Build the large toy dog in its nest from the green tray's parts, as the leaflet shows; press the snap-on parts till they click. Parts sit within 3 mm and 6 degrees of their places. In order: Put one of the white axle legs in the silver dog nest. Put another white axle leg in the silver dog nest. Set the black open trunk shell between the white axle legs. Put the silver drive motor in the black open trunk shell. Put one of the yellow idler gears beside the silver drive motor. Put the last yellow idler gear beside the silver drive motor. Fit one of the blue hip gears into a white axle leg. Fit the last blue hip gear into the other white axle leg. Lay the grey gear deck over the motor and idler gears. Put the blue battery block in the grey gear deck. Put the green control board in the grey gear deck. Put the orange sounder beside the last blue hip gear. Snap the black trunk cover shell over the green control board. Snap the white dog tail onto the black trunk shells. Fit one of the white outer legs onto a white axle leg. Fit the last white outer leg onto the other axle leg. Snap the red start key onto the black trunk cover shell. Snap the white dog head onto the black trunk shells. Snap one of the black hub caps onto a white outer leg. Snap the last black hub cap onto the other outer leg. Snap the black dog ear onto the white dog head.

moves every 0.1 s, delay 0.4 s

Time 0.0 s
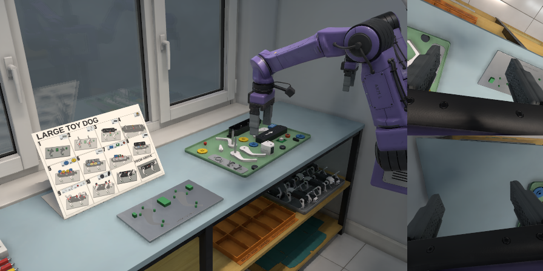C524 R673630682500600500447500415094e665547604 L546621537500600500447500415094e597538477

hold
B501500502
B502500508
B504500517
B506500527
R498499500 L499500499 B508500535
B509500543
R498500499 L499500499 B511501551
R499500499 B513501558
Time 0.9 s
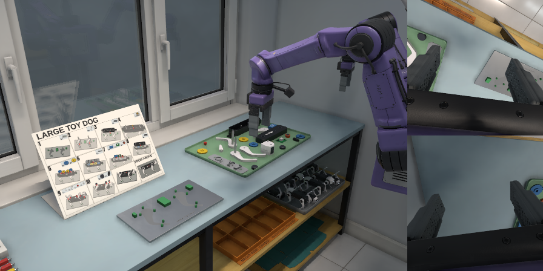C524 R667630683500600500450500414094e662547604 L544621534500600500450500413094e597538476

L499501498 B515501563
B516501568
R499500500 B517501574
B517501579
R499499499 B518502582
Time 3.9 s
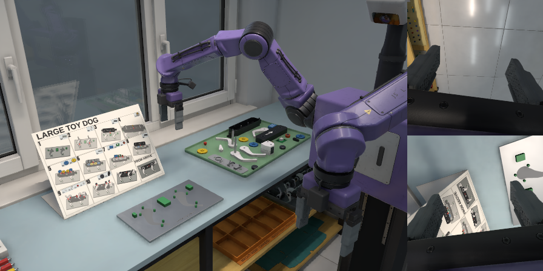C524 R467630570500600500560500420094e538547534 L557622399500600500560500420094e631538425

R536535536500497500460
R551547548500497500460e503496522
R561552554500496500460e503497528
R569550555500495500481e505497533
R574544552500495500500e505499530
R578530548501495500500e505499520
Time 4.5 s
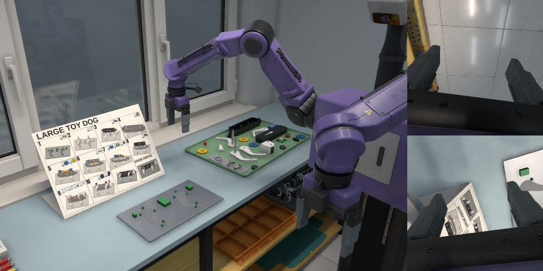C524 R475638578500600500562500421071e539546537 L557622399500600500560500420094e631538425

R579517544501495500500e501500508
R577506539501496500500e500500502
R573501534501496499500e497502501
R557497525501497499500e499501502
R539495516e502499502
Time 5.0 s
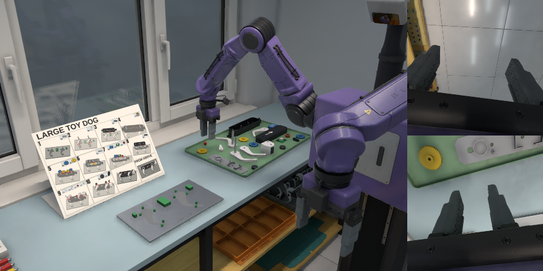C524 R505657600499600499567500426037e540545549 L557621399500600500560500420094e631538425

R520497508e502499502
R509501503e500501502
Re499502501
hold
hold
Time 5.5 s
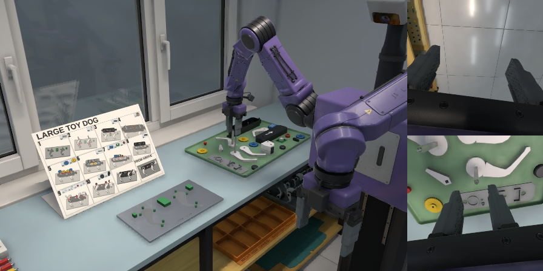C524 R530657612500600500570500429037e541545551 L557621399500600500560500420094e631538425

hold
R500502501500498500479e497502501
R501506501500497500500e493504502
R501515501500497500500e488509506
R501523501e488511511
R500529501e490512516
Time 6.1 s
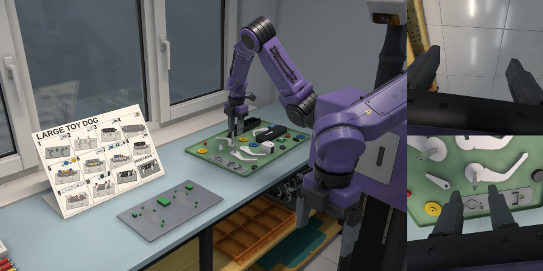C524 R531657612500600500570500429037e541545551 L557621399500600500560500420094e631538425

R500529500e492511518
R500523500e495509515
R500515500e497506510
R500508500e499503506
Re500501502
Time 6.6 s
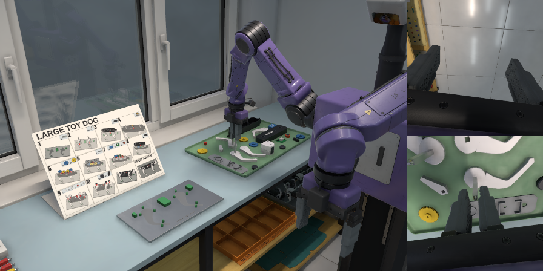C524 R532665613500600500573500431016e537549555 L557622399500600500560500420094e631538425

hold
R501500500500500500484
hold
hold
hold
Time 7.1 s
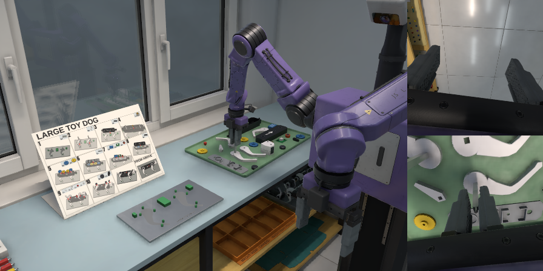C524 R532671613500600500573500431016e536551559 L557622399500600500560500420094e631538425

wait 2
R500494499
R499487498
R494476492
R488470483
R476474468e503489457
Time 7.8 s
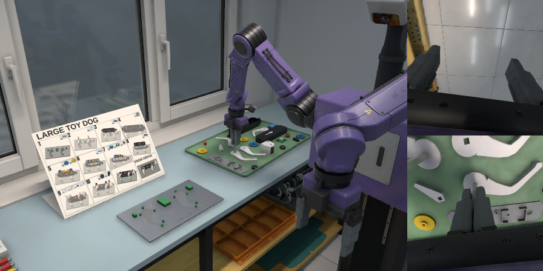C524 R532671613500600500573500431006e536551559 L557622399500600500560500420094e631538425

R467484453e501494452
R458494441e499498449
R453499435e501502449
R451500432e503504450
R450500431e504507453
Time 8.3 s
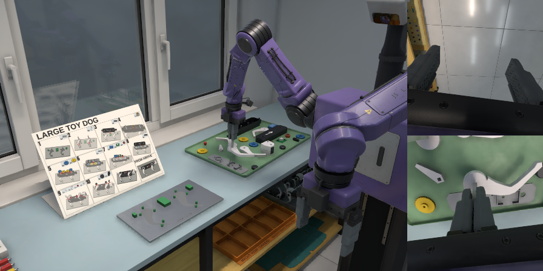C524 R527661606500600501573500431006e538547549 L557621399500600500560500420094e631538425

R450500430e505508456
R450500430e504510459
R450500430e503512463
R450500430e502515466
R450500430e500517470
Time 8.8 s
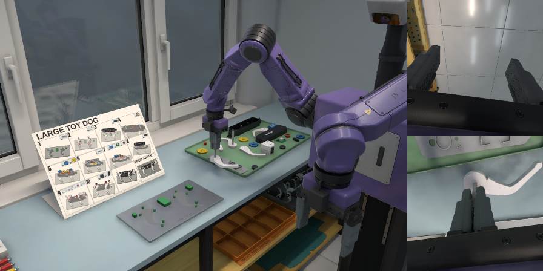C524 R507660579500600501573500431006e538548527 L557622399500600500560500420094e631538425

R450500430499501501500e498519474
R449500430e495520477
R449500430e492522481
R449500430e489525484
R449500430e486527487
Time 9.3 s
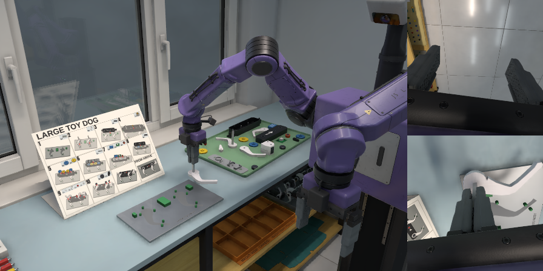C524 R485660549501600501573500431006e539554511 L557622399500600500560500420094e631538425

R451500433e483529491
R455500438e481530495
R464504451
R474507465
R485509481
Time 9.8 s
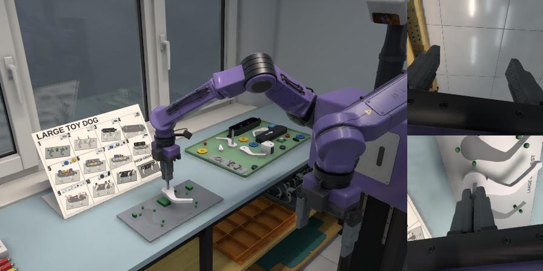C524 R464661520500600501572500431006e536564502 L557622399500600500560500420094e631538425

R492509491
R497507498
hold
hold
hold
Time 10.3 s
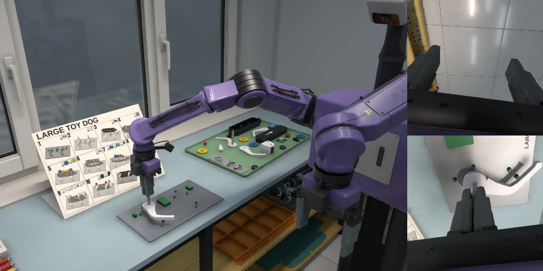C524 R452663503500600501572500431006e529575500 L557622399500600500560500420094e631538425

R499495501
R498492503500501500500
R495492507500502500500
R494497510500503500500
R494502509
R497506505
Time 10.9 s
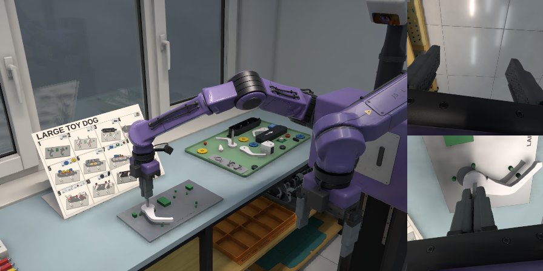C524 R451664503500600500572500431006e529576501 L557622399500600500560500420094e631538425

hold
hold
hold
R500500500
hold
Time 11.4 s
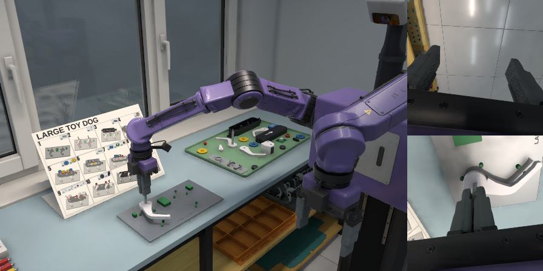C524 R449664506500600500570500429006e527576503 L557622399500600500560500420094e631538425

hold
hold
R501500500
R501502500
R500504500
R500506500
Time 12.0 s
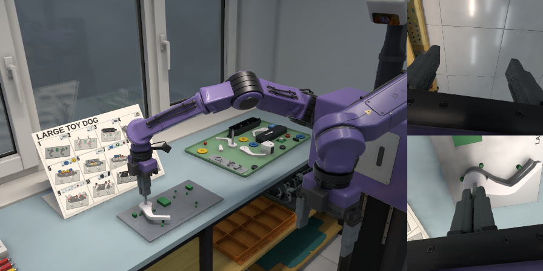C524 R449664506500600500570500429006e527577503 L557622399500600500560500420094e631538425

R500507500
R500507500
R500506500
R500506500
R501506500
R501507500
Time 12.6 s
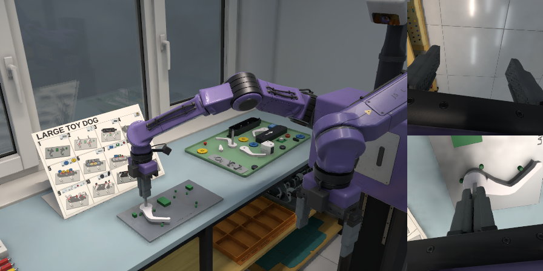C524 R449667506500600500570500429006e526577503 L557622399500600500560500420094e631538425

R500505500
R500503500
hold
hold
R500501500
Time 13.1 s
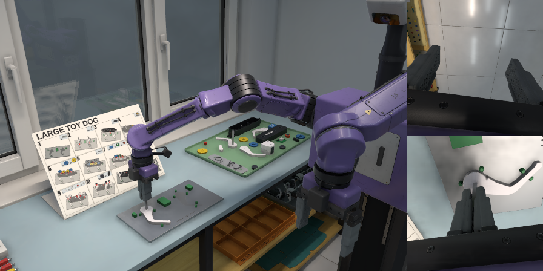C524 R449669506500600500570500429006e526579503 L557622399500600500560500420094e631538425

R500500500501500500518
hold
hold
R500499500500500500500
R500498500
R500494500
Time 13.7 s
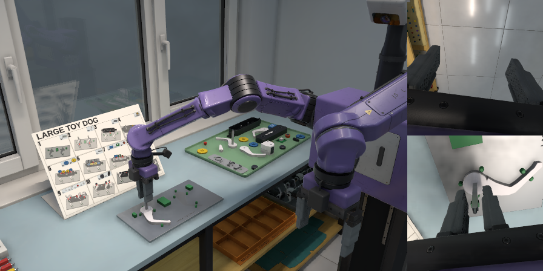C524 R449669506500600501570500429024e526579503 L557622399500600500560500420094e631538425

R500486500e503495498
R501472501
R503462504
R509464515
R518474528500501499500
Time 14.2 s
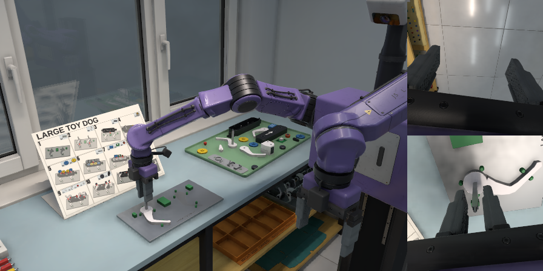C524 R449668506500600501570501429024e526579503 L557622399500600500560500420094e631538425

R529487546500502499500e516472504
R537494561e517472506
R543498571500502500500e516472510
R546499575500502500513e513473515
R548500576500503500500e509476519
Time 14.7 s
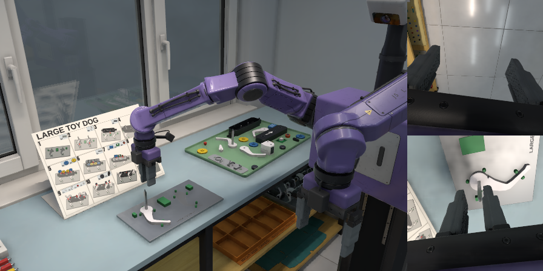C524 R453656512500600501570501428024e530570503 L557622399500600500560500420094e631538425

R548500577e506478522
R548500577500503499500e503481526
R548500577e500483530
R548501577501503499500e498486533
R548501577e497488536
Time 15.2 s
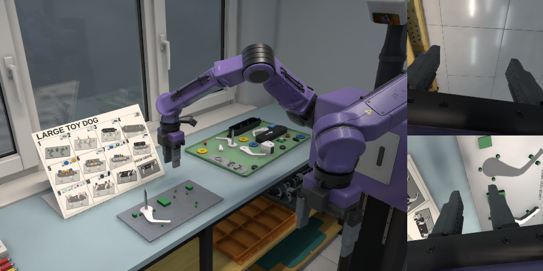C524 R471655542499600500567500426037e536559508 L557621399500600500560500420094e631538425

R548500577501503500500e495491540
R547500578e495493543
R547500578501503500500e495495547
R548500578e495498550
R548500578501503499500e496501552
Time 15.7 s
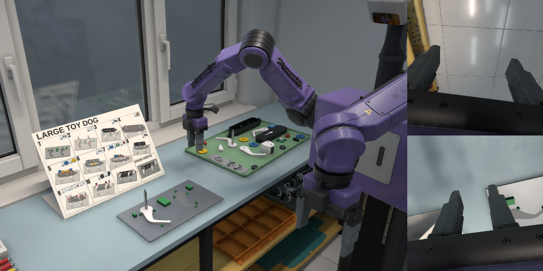C524 R491655574500600500565500424037e536551521 L557622399500600501560500420094e631538425

R548500577e498504554
R546500576501502499500e500507555
R544501571501502500500e502510553
R537503559501502500500e502512544
R527507543e497514531
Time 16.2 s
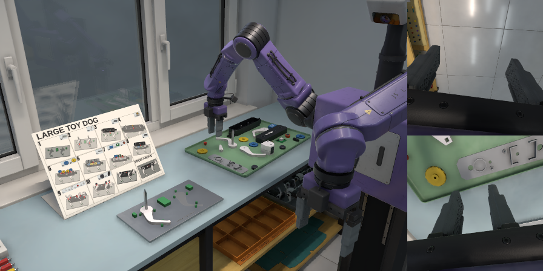C524 R511655606499600499562500421037e535549541 L557622399500600500560500420094e631538425

R515509526e493514518
R507511513e491512509
hold
hold
hold
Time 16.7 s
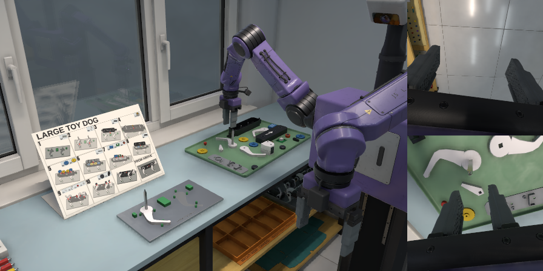C524 R527656631499600499560500420037e536553562 L557621399500600500560500420094e631538425

hold
R505503502500501500479
R508507503
R509514504
R506520503
R503524501
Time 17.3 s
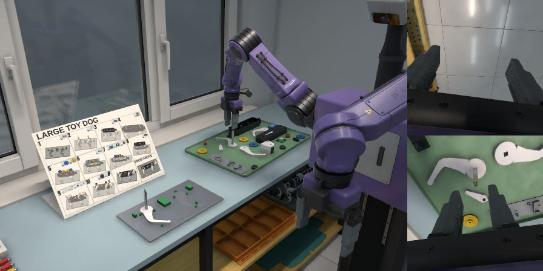C524 R528659633500600500560500420037e533556564 L557621399500600500560500420094e631538425

R501525500
R500520500
R500514500
R500507500
hold
